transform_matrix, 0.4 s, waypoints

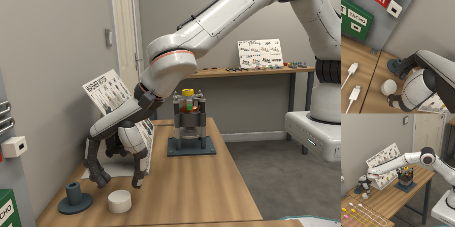R 733 334 870, -1 0 -100, 97 -26 -1, 60, tips 22 26 176, 33 107 178, 9 107 178, -14 57 94, -31 56 85. Base. Camera 599 871 1165, 2 -96 -27, -100 0 -6
matrix: 0.261 0.965 -0.007 0.733 0.965 -0.261 -0.004 0.334 -0.006 -0.006 -1.000 0.870; gripper: 0.060; thumb: 0.022 0.026 0.176; index: 0.033 0.107 0.178; middle: 0.009 0.107 0.178; ring: -0.014 0.057 0.094; little: -0.031 0.056 0.085
base: 0.000 0.000 0.000

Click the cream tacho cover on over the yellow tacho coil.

matrix: 0.260 0.966 0.001 0.737 0.966 -0.260 0.002 0.338 0.002 0.000 -1.000 0.866; thumb: 0.022 0.025 0.176; index: 0.033 0.107 0.177; little: -0.030 0.056 0.085
